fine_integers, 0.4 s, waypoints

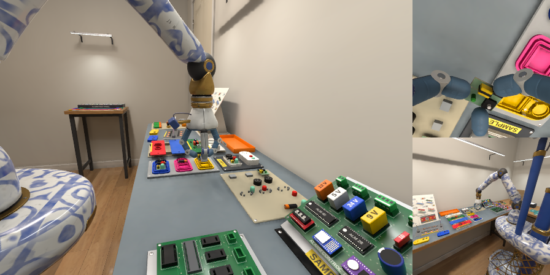R 491 155 65, 2 0 -100, 8 100 0, 28, tips 0 -20 132, 20 10 132, -21 10 133. Base. Camera 378 -347 265, 23 94 -26, 97 -24 2
49125,15538,6494,1193,31219,2,2796,0,-2033,13167,2008,991,13239,-2075,1040,13257,0,0,0

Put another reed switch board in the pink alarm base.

44774,21334,5294,-149,31365,-4,1333,0,-2007,13154,1517,938,13055,-1597,961,13072,13,-13,1
